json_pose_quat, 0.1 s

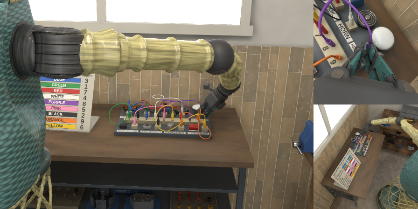R 922 -556 56, 39 49 -78, 79 -62 1, 11. Base. Camera -932 -658 775, 92 16 -35, 18 -98 2
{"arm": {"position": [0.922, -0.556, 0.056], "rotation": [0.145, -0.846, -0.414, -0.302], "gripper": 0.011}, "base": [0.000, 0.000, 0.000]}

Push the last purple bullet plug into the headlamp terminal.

{"arm": {"position": [0.920, -0.557, 0.051], "rotation": [0.144, -0.848, -0.415, -0.298], "gripper": 0.000}}
